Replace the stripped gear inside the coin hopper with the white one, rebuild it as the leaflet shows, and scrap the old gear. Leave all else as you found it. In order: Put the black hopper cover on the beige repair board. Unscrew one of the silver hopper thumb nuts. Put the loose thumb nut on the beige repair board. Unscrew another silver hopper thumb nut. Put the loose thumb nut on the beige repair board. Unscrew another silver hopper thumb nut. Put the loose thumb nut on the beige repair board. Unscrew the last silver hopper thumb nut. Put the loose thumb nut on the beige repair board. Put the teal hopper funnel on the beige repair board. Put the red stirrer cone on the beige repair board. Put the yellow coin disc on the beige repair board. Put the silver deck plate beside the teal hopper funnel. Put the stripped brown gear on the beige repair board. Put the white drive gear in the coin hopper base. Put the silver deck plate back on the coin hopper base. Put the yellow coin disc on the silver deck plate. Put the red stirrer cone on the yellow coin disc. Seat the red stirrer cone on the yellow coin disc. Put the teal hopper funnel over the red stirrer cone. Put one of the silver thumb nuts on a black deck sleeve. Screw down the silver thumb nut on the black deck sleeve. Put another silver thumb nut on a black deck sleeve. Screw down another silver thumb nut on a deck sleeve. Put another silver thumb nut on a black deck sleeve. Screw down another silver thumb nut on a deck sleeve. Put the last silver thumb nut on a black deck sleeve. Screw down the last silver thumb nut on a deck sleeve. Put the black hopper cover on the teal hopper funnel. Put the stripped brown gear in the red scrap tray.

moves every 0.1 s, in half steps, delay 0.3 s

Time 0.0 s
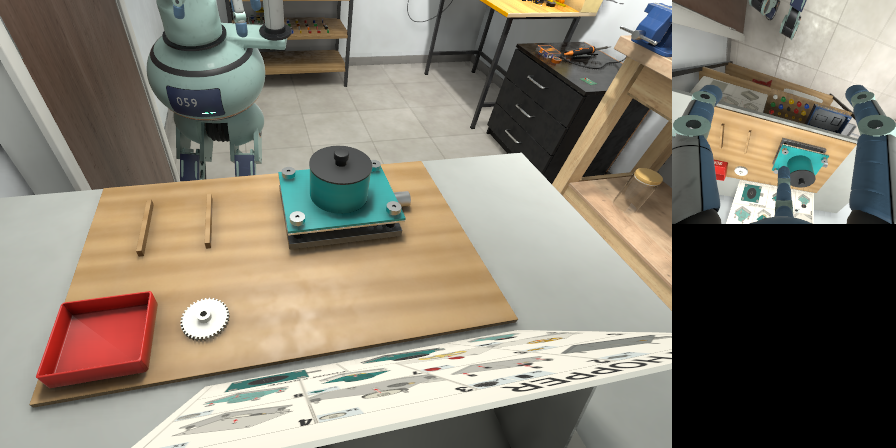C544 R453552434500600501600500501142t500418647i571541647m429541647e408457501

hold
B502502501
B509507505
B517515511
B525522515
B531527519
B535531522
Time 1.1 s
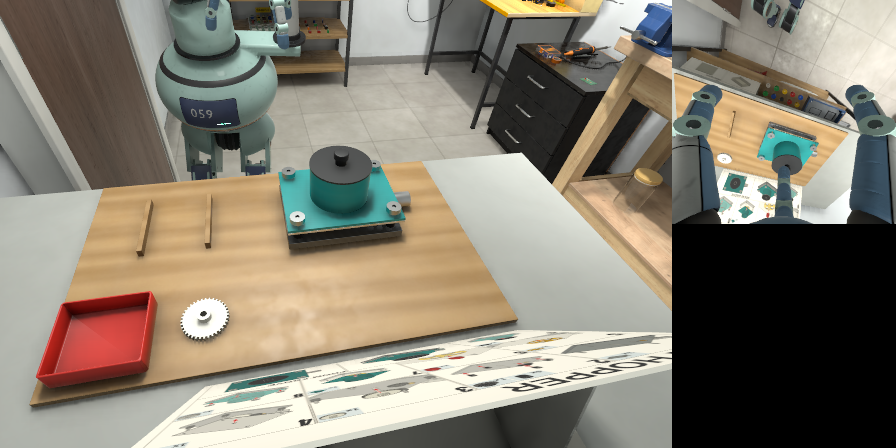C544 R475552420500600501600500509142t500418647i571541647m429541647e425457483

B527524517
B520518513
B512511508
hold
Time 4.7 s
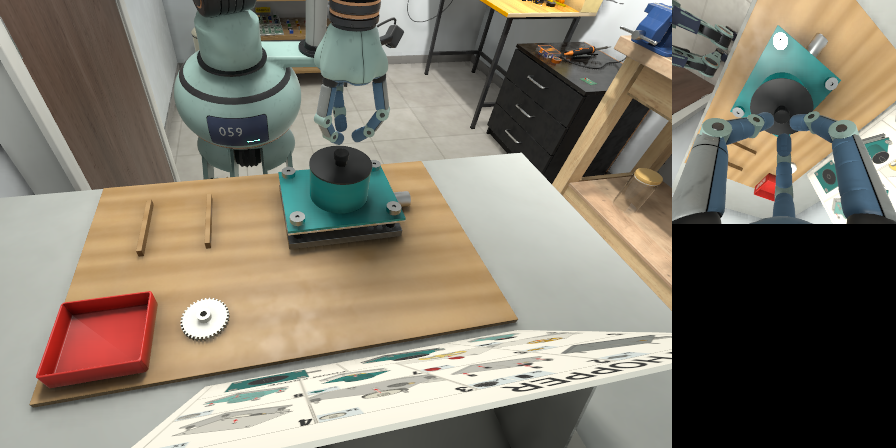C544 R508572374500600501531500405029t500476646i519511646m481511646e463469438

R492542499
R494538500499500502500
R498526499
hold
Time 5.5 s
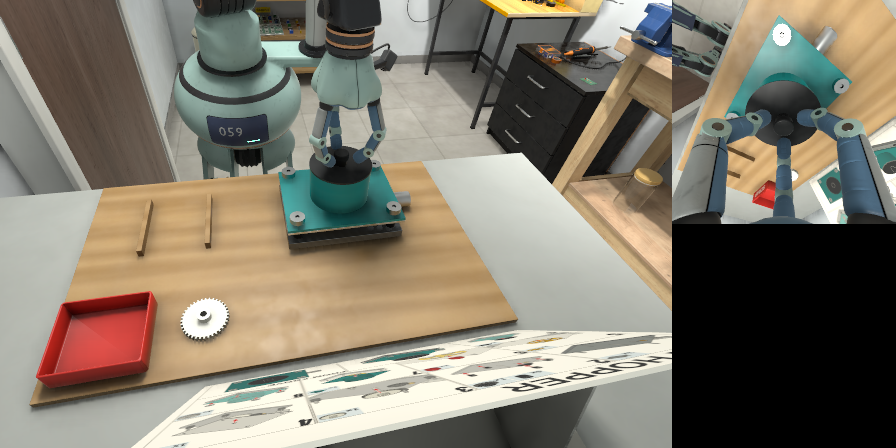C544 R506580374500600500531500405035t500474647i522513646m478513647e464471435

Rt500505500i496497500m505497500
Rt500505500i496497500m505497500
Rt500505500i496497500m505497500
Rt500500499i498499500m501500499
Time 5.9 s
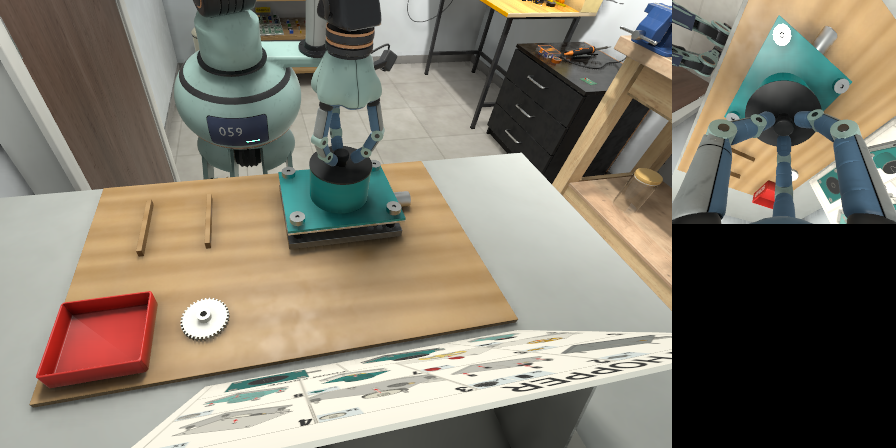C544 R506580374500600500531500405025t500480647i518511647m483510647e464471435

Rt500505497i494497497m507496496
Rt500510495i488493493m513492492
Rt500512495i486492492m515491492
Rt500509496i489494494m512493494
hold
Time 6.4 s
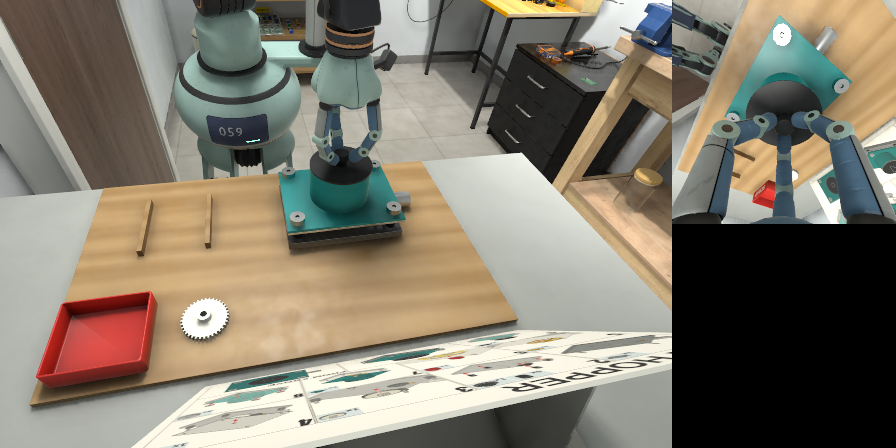C544 R506580374500600500531500405019t500483646i516509647m485508647e464471435

hold
R500484500
R503468497500502500500
R521454486500516500500
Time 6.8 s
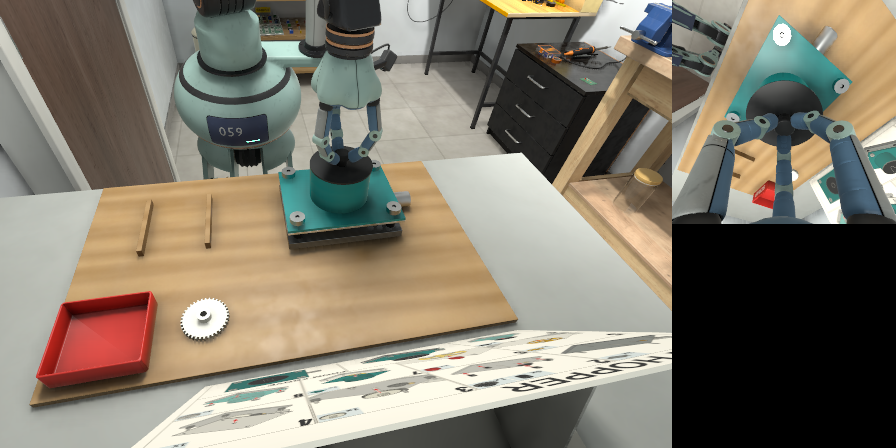C544 R506580374500600500531500405018t500483646i515509646m486508646e464471435

R546448469500532500500
R574464449501550498500
R596486433501564498500t500510496i488493494m513492493
R602500428500568500500t500511495i486492492m515491492
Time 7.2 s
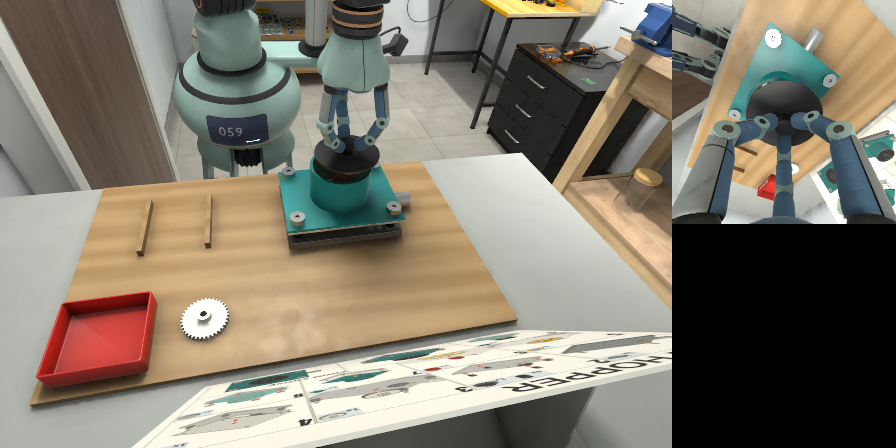C544 R511571370500600500520500402018t500483646i515509646m486508646e466472435

R604508429498570499500t500513494i484491491m516490490
R598532433499570497500
R587558440499568497500
R566588452499570497500m516491491
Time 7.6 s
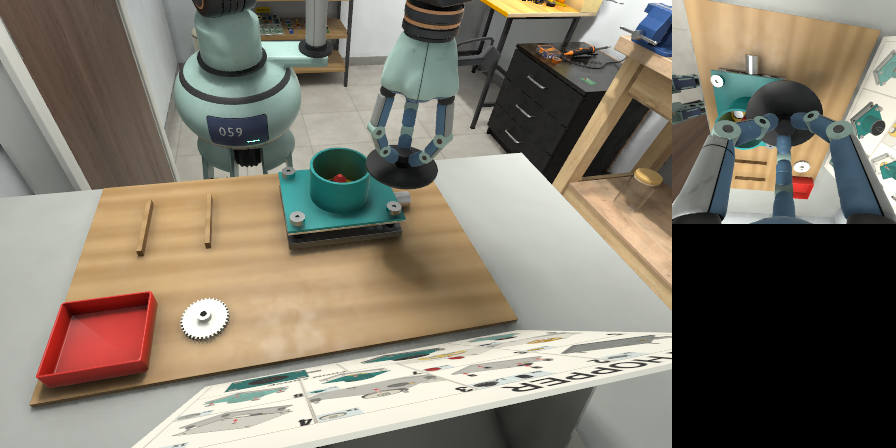C544 R533570355499600500470500405017t500484646i515509646m486508646e480488422

R545608464498566499500
R526612479498546499500
R514604490499524497500
R506576496499510497500
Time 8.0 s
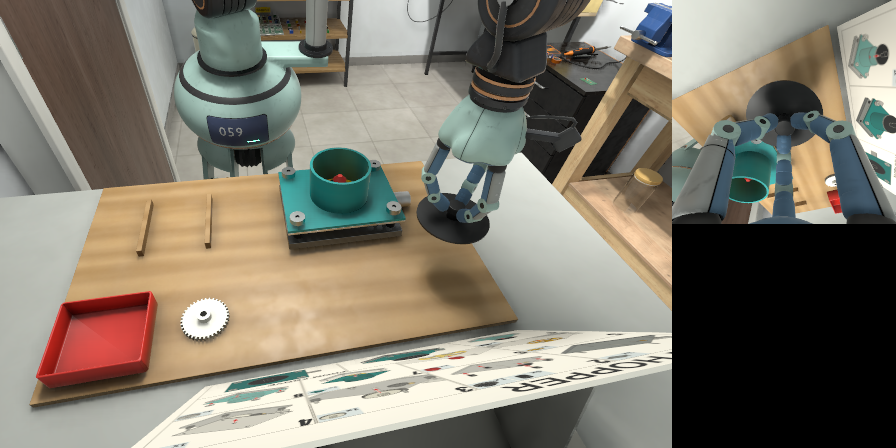C544 R547587345499600501427500432017t500484646i515509646m486508646e493513412

R501546498t500509496i488493494m512493494
R498520499t500503499i496498498m504497498
Rt500499500i501501500m499500500
R500498500t500497500i503502500m497502500
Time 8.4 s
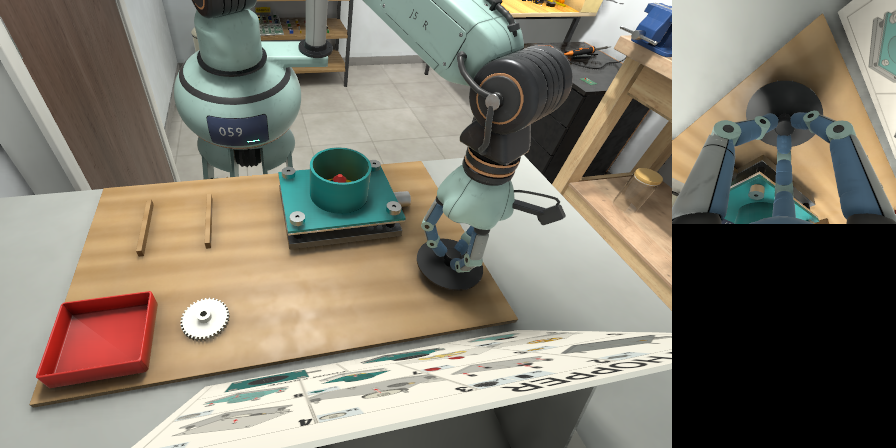C544 R549604344500600500420500441017t500484646i515509646m486508646e495521409

Rt500495500i504502500m496502500
Rt500492500i507504500m492504500
Rt500494500i504502500m494503500
hold
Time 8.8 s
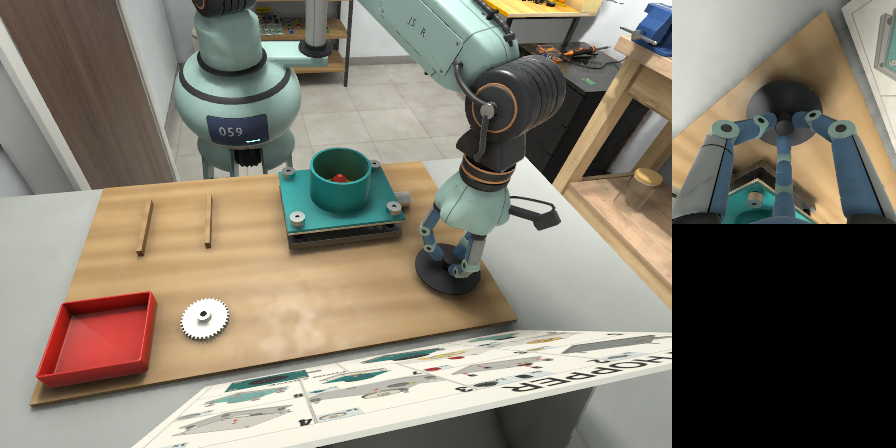C544 R549605344500600500420500440024t500480647i518510646m483510647e495521409

Rm499501500
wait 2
R500472500t500505500i496498500m505497500
R497442503500506500500
R490420511500534500500t500505500i496498500m505497500
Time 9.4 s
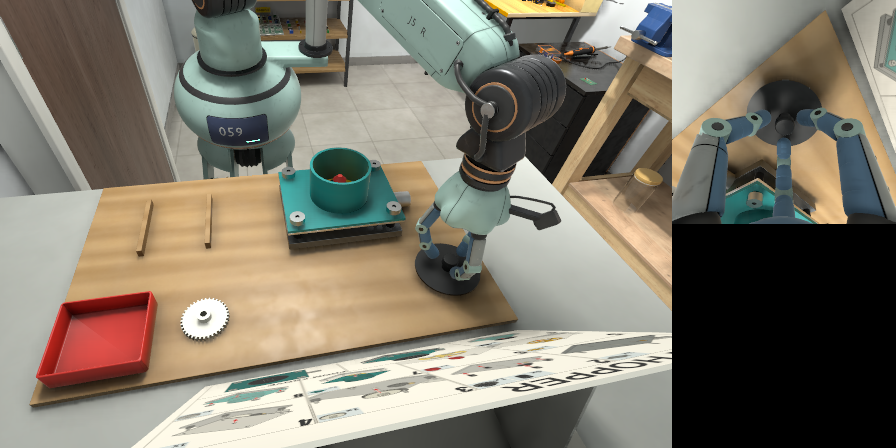C544 R549605344500600500420500440035t500474647i522513646m478513647e495521409

R478416522500566500500t500505500i496498500m505497500
R460432539500586500500t500505500i496498500m505497500
R444456555503594499500t500505500i496498500m505497500
R434478565503598499500t500505500i496498500m505497500
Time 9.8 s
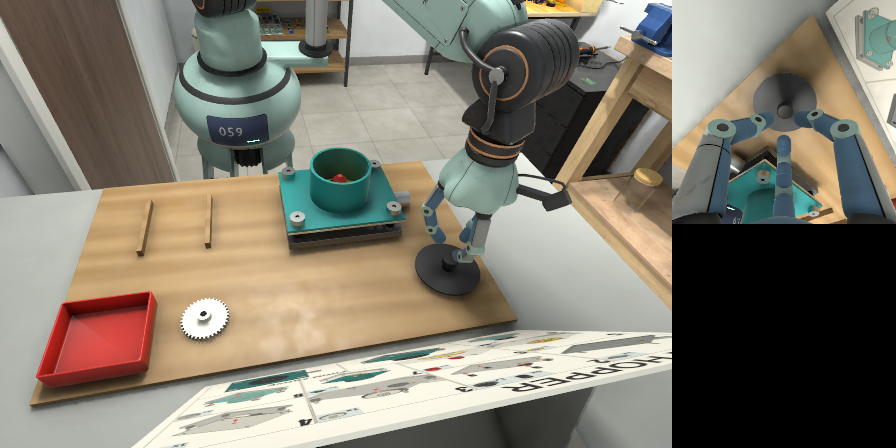C544 R548594345500600500414500450026t500479647i519511646m482510647e493515411

R434496565502594501500t500505500i496497500m505497500
R447516552502576501500t500505500i496497500m505497500
R463528536502554501500t500505500i496497500m505497499
R482522517502528501500t500505500i495498500m506497499
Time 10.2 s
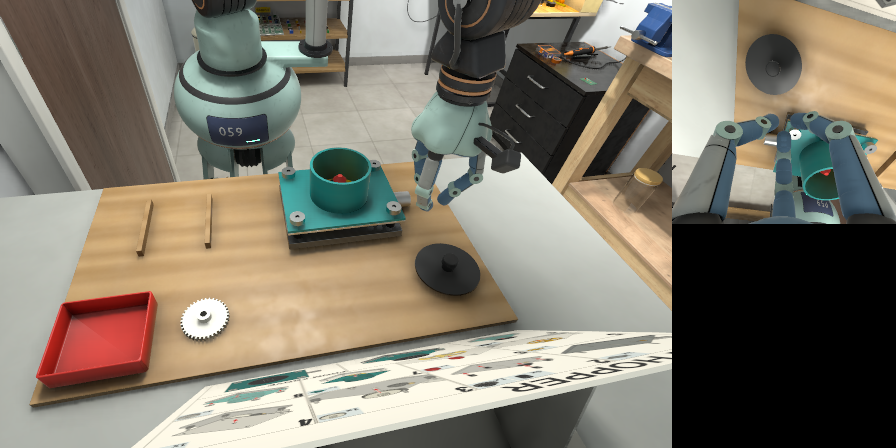C544 R535583357501600500403501525013t500486647i514508647m489506647e481489422

Rt500505500i495498500
Rt500505500i495497500
R500500500499500502500t500502499i497498499m502498499
Rt500505497i494496496m507495496
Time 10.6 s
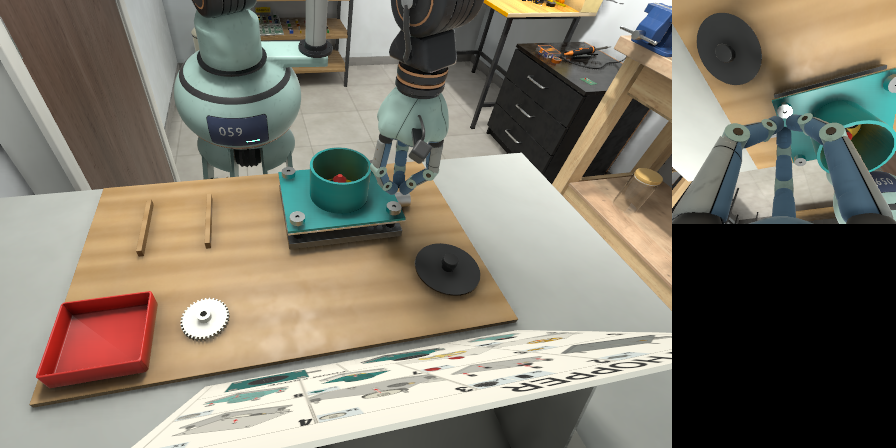C544 R529587364500600500417500555002t500492647i510505647m493504647e479485424

R500500500500500500500t500506497i494496496
R500504500
R500526500500504500500
R500548500500498500500
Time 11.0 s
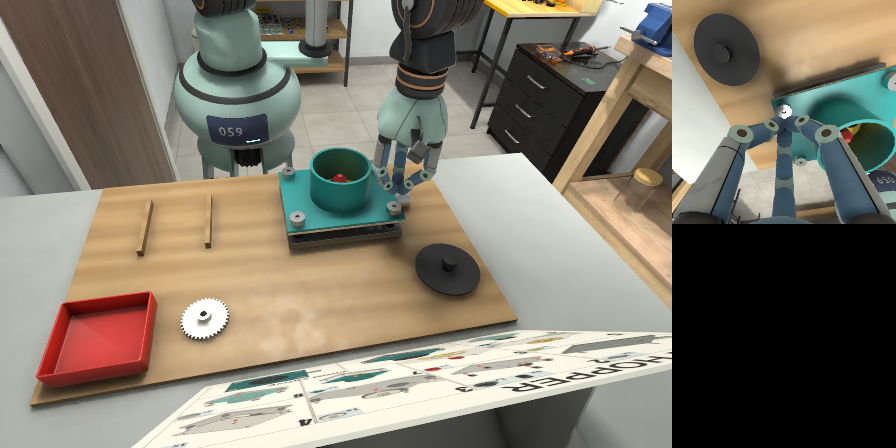C544 R528587364500600500417500556000t500493647i507504647m494504648e479485424

R500550500500456500500
R500538500500408500500t500505497
R499522502500386500500m506496497
R499522502499382502500t500507496i491495495m510494495
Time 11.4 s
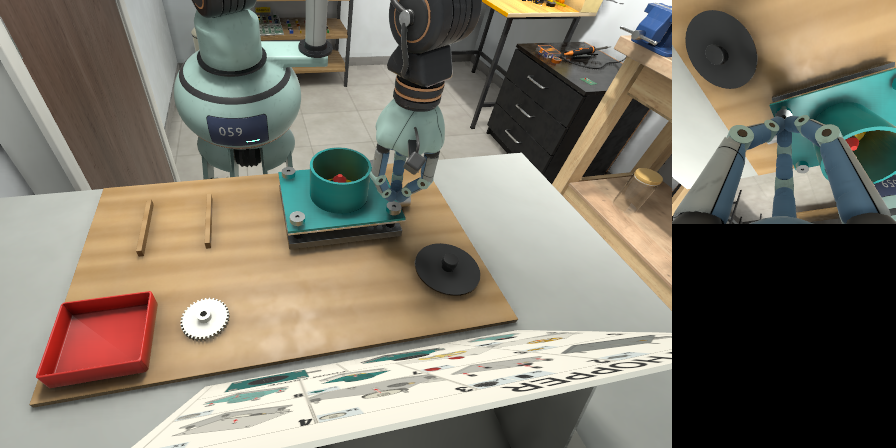C544 R528594364500600500415500552000t500493647i507504647m494504647e480488422

R500522500499380502500t500509496m511493494
R500522500501382503500
R500522500501382503500i490495495
R500522500499382502500
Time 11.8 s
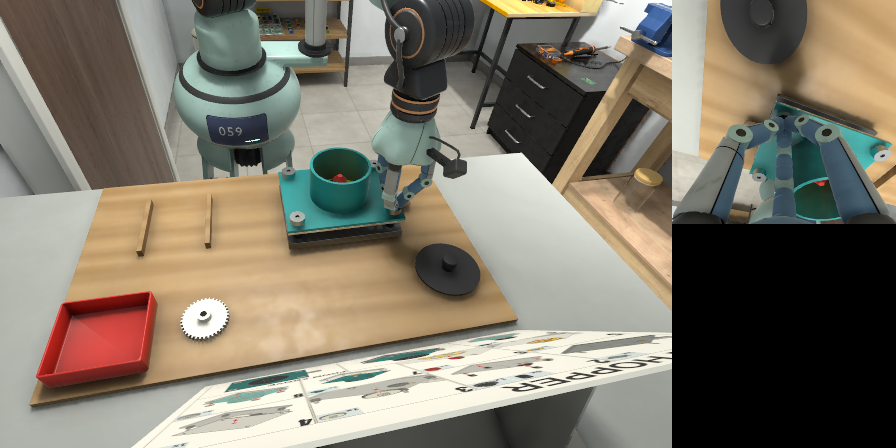C544 R528595364501600499404500471000t500493647i507504647m495504647e480488422

R500520500499382502500
R500520500499380502500
R500518500499380502500
R500516500499380502500
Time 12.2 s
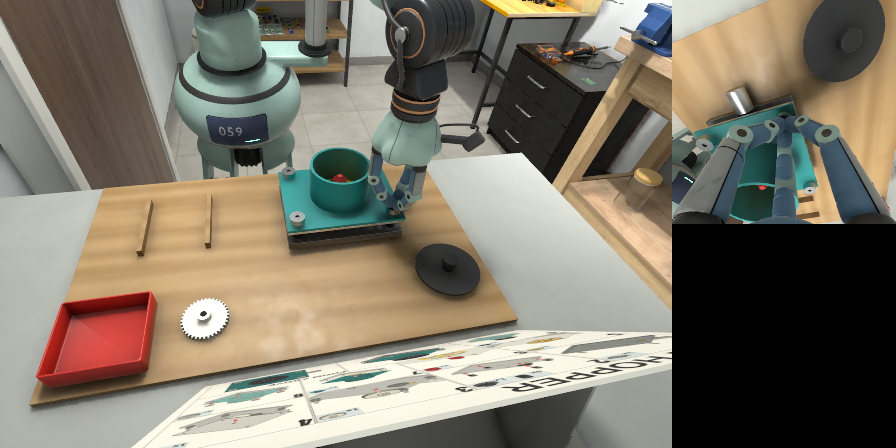C544 R529595364501600500462500408000t500494647i507504647m495504647e480488422

R500516500499380502500
R500514500499380502500
R501514498499382502500
R501514498501382503500
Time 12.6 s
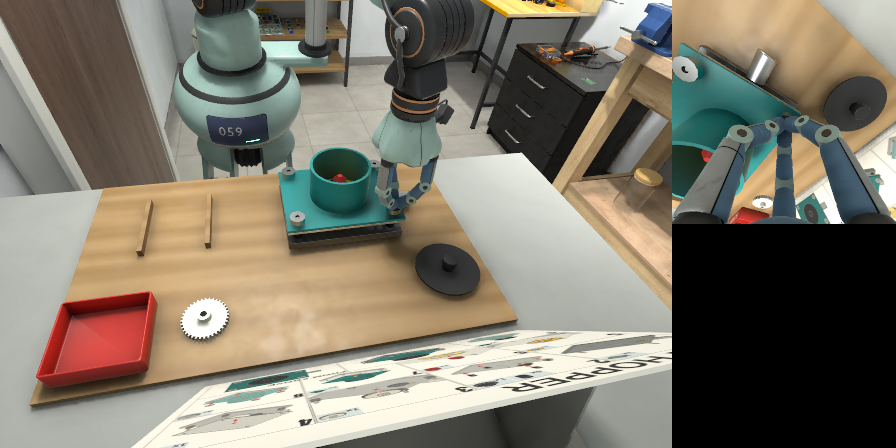C544 R528595364501600500538499408000t500494647i507504647m494504647e480488422

R500514500499380502500
R500514500499380502500
R502514501499380502500
R502514501499380502500
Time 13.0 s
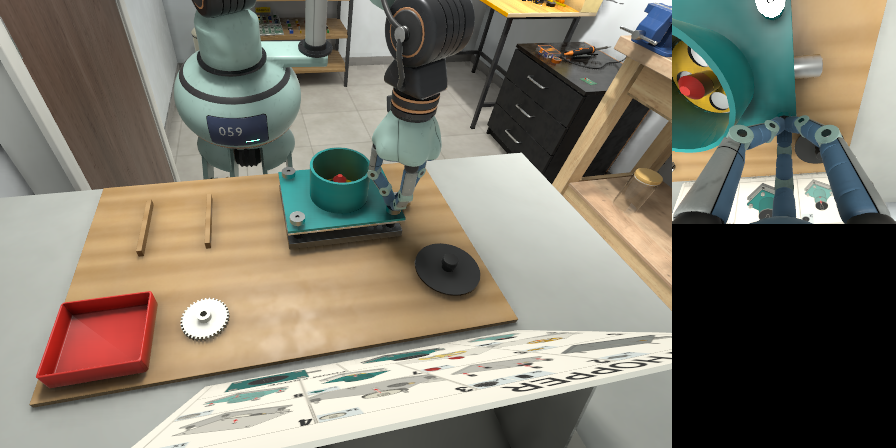C544 R528595364500600500598500482000t500494647i507504647m495504647e480488422

R500514500499380502500
R500514500499380502500
R502514501501382503500
R502514501501380503500
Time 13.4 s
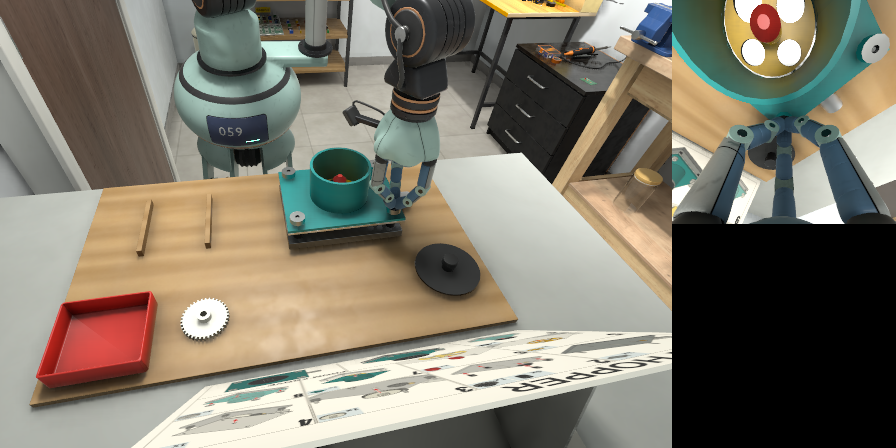C544 R528595364500600500575500566000t500494647i507504647m494504647e480488422

R500514500500380500500
R500510500500396500500
R500492500500480500500
R499474502500568500500
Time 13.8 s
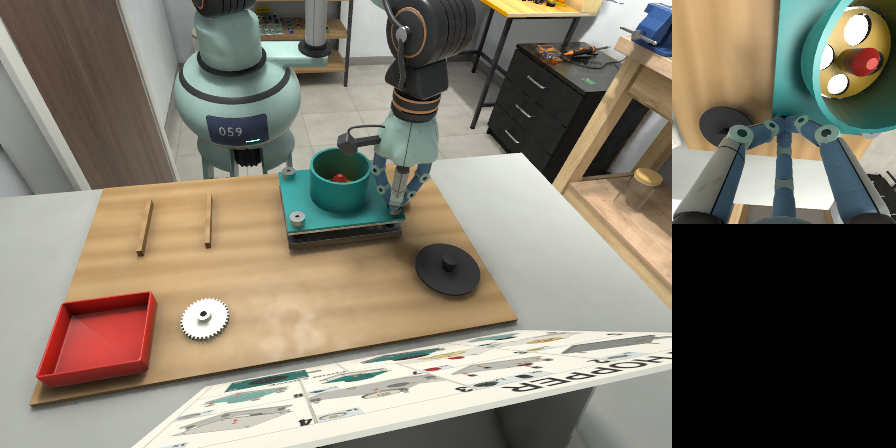C544 R528595364500600500508500600000t500494647i507504647m495503647e480488422

R499476502500610500500
R500492500502618501500
R503502499503618499500
R501504498501620498500
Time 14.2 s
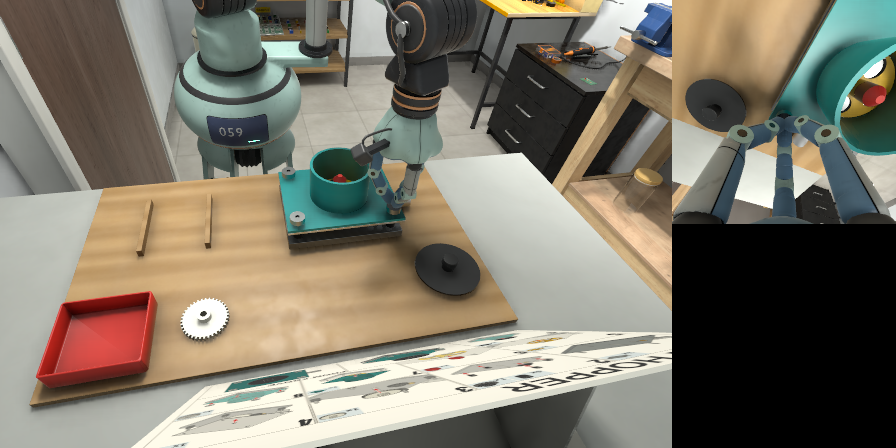C544 R528592364500600500501500600000t500494647i507504647m495504647e479486423

R500504500500618500500
R499504502500616500500
R500504500501616498500t500505498i495497497m506496497
R500504500501618498500
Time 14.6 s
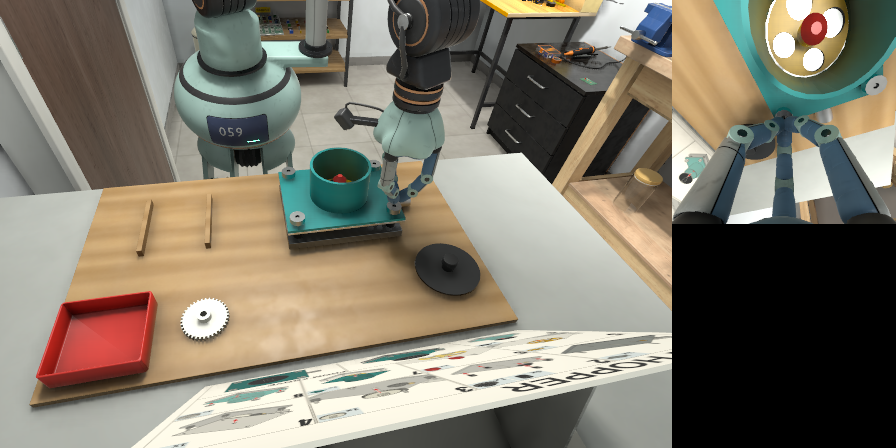C544 R528592364500600500579500561000t500494647i507504647m495504647e480487423

R500504500503618499500
R500504500503618499500t500505497
R500504500501618498500
R500504500500618500500t500504497m506496496
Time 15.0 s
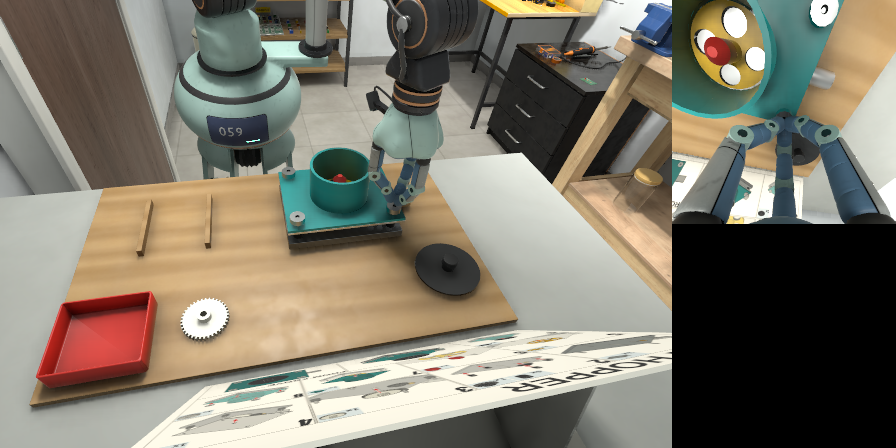C544 R528593364500600500599500489000t500493648i507504647m494504648e480487423

R500502500502618501500i495497497
R500502500503620499500
R500502500501618498500m506497497
R500500500500616500500
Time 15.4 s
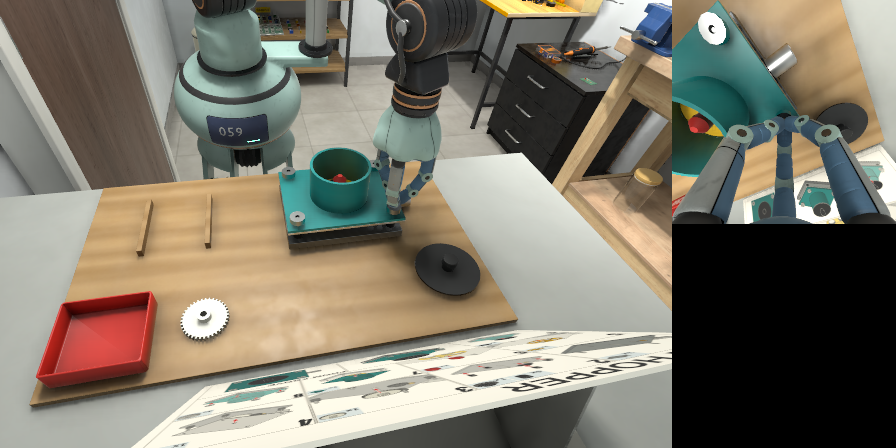C544 R528594364500600500544500410000t500493647i507504647m494504647e480487422

R500500500500618500500
R500500500501620498500
R500500500501618498500
R500500500500618500500t500504498
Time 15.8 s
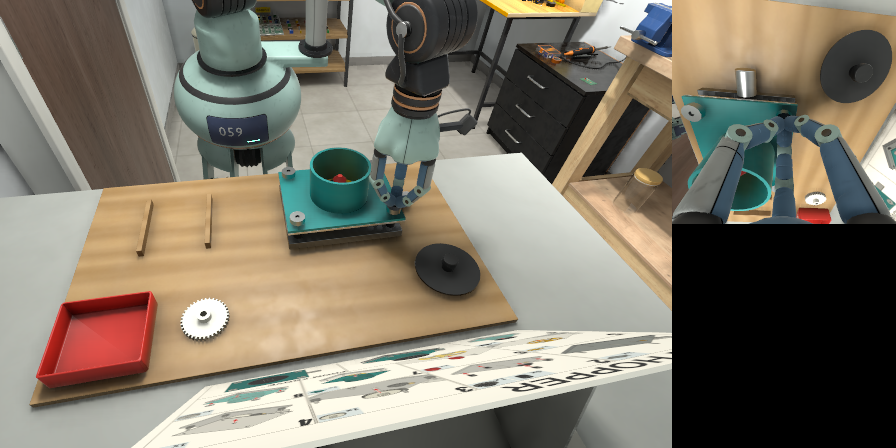C544 R528594364500600500468500405000t500493647i507504647m494504647e480487422

R499500502500618500500
R499500502501618498500
R500500500501618498500
R501502498503604499500
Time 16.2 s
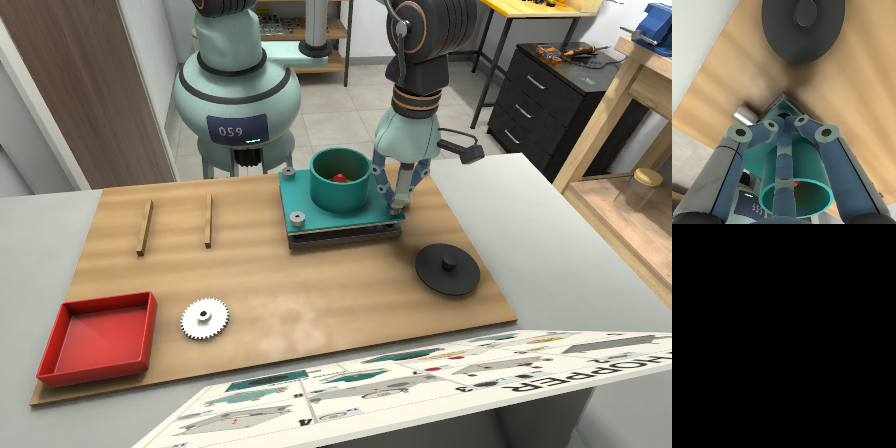C544 R528594364500600500403500477000t500493647i507504647m494504647e480487423

R500512500500520500500m505498497
R500522500499430502500
R502516501499388502500
R500514500499382502500t500505497i494496496m507496496
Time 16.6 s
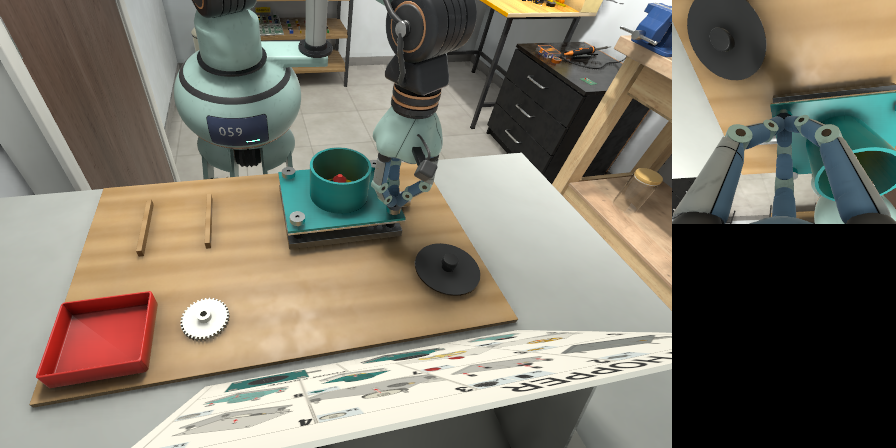C544 R528594364501600500413500549000t500493647i507504647m494504647e480487422

R500514500500378500500t500508496i491494495m510494495
R500514500500378500500
R500514500499380502500
R502514501499382502500
